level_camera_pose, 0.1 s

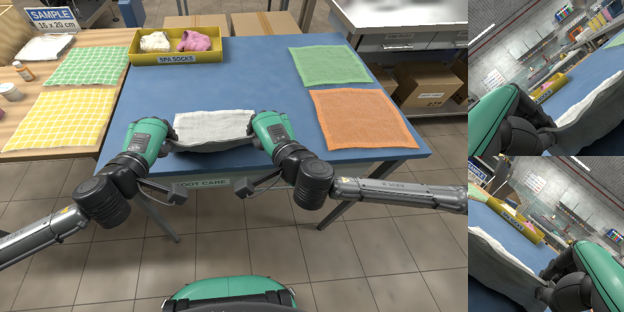R 46 390 335, -17 82 55, -25 -58 78, 0, tips 16 39 125, 22 51 126, 3 48 125, -12 42 119, -28 49 109. L -146 386 317, 9 81 59, -11 59 -80, 0, tips 15 -37 125, 21 -50 126, 4 -48 126, -12 -47 122, -27 -84 110. Base. Head -5 47. Camera 1268, 0 82 57, 100 0 0
R512598334483582555475442578000t500500500i500500500m500500500r500500500l500500500 L464597329509581559489559420000t500500500i500500500m500500500r500500500l500500500 B500500500 E500500

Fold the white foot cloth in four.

R511595337485588546473452583000t505540477i496475487m503490494 L463595332508587549487550414000t505461479i497524488m502512493l500499500
